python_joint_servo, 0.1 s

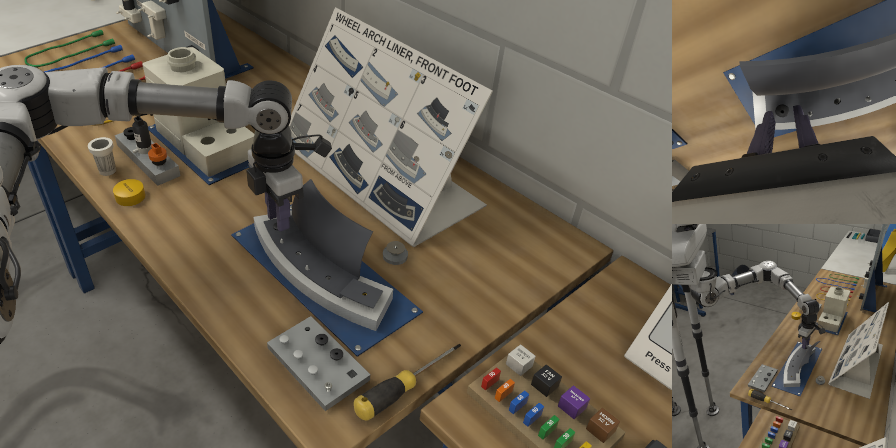R joints -40 96 95 102 85 84 150, 740 -92 55, 0 1 -100, -52 -86 -1, 27. Torso joints 647. Base. Camera 1 -598 814, 67 35 -66, 46 -89 0
arm.servo_j([-0.699, 1.675, 1.654, 1.778, 1.490, 1.472, 2.613])
arm.gripper.move(0.027)
torso.move(0.647)
base.move(0.000, 0.000, 0.000)

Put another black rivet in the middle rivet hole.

arm.servo_j([-0.681, 1.704, 1.623, 1.832, 1.458, 1.492, 2.528])
